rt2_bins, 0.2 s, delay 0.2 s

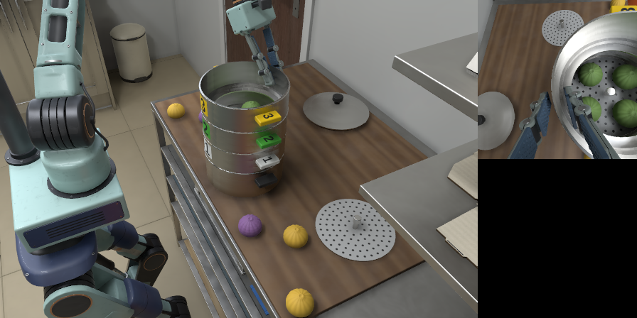R 528 15 272, 17 -47 -87, -94 -34 0, 26. Base. Camera 71 -755 789, 32 68 -67, 90 -43 -1

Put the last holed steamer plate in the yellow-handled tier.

0 132 113 153 128 128 128 207 128 128 128
